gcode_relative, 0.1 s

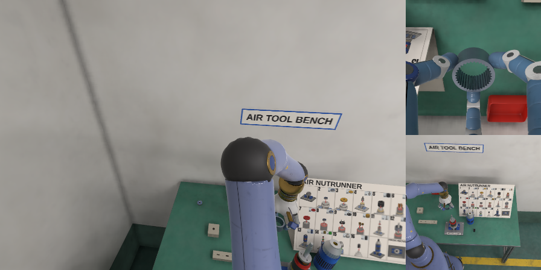R 359 -274 146, -1 0 -100, 80 60 0, 41, tips 0 -28 146, 25 14 146, -25 15 146. Base. Camera 27 125 790, 83 -25 -51, -28 -96 0

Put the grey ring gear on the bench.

G91 G1 X-0.3 Y0.1 Z-23.3 A0.0 B0.0 C0.0 S26.7
